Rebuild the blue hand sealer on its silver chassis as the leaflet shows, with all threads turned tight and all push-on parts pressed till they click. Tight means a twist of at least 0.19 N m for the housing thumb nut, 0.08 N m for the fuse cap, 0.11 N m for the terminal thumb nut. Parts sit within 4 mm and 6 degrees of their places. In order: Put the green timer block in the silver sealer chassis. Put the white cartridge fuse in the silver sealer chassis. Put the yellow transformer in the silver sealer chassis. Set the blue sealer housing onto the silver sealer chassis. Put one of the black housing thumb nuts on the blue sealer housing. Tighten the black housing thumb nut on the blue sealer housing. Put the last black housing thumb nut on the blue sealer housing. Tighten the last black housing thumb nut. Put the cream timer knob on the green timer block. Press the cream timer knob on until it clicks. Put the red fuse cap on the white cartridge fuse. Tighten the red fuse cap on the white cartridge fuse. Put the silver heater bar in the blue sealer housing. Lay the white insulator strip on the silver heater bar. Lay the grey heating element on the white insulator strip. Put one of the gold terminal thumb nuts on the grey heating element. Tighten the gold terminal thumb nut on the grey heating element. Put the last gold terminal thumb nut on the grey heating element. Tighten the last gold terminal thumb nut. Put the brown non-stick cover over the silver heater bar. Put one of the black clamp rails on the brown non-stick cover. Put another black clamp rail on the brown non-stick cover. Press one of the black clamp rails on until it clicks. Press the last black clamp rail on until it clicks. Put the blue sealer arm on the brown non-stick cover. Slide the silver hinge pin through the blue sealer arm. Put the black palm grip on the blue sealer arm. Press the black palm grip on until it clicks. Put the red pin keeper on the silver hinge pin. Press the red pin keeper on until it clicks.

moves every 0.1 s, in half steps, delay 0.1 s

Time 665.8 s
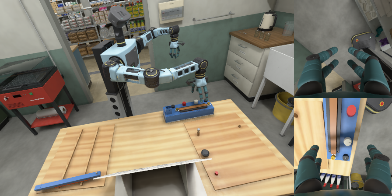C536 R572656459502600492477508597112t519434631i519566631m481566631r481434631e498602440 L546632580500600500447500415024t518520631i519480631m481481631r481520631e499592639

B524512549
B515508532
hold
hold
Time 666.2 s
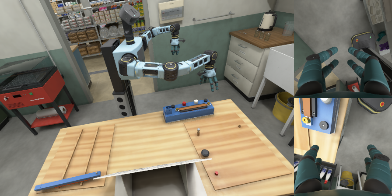C536 R592656482503600491464509593112t519434631i519566631m481566631r481434631e520602451 L549632598500600499460499409024t518520631i519480631m481481631r481520631e493592649

hold
hold
hold
hold
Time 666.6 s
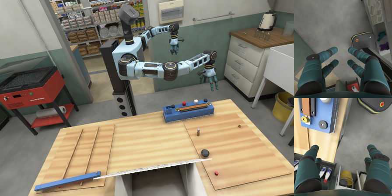C536 R591656481504600492464509593112t519434631i519566631m481566631r481434631e521602452 L548632598500600500460500408024t518520631i519480631m481481631r481520631e493592649

hold
hold
hold
hold
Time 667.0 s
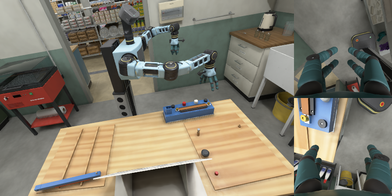C536 R592656482503600491464509593112t519434631i519566631m481566631r481434631e521602452 L549632598500600500460500408024t518520631i519480631m481481631r481520631e493592649

hold
hold
hold
R495496496500494500500t500502500i500497500m500498500r500503500
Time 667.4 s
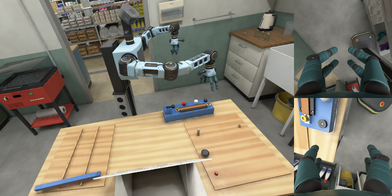C536 R592656482503600491464509593112t519434631i519566631m481566631r481434631e521602452 L549632598500600500460500408024t518520631i519480631m481481631r481520631e493592649

R492492493502488499500t500505500i500494500m500495500r500505500
R490484490502474499500r500505500
R485476486502462499500t500504500i500495500m500496500r500505500
R481466482503446498500t500504500i500495500m500496500r500505500
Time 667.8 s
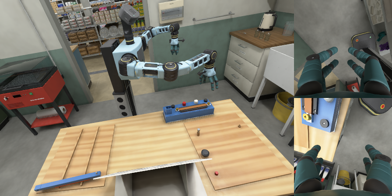C536 R591655481504600492457509590105t519439632i519560631m481561631r481439631e520602450 L549632598500600500460500408024t518520631i519480631m481481631r481520631e493592649

R479460478503434498500t500504500i500495500m500496500r500505500
R476458475505424496500t500503500i500495500m500496500r500504500
R472460473504420499500t500503500i500495500m500496500r500504500
R472466473504418499500t500503500i500495500m500496500r500504500
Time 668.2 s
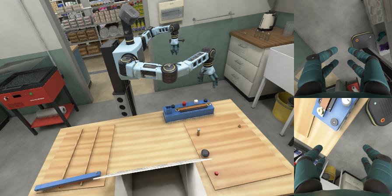C536 R588649478508600496428509569095t519444632i519555631m481557631r481445631e518601442 L549632598500600500460500408024t518520631i519480631m481481631r481520631e493592649

R472474473504416499500t500503500i500495500m500496500r500504500
R474482472506416501500t500503500i500495500m500496500r500504500
R474490472506416501500t500503500i500495500m500496500r500504500
R474496472506416501500t500503500i500495500m500496500r500504500
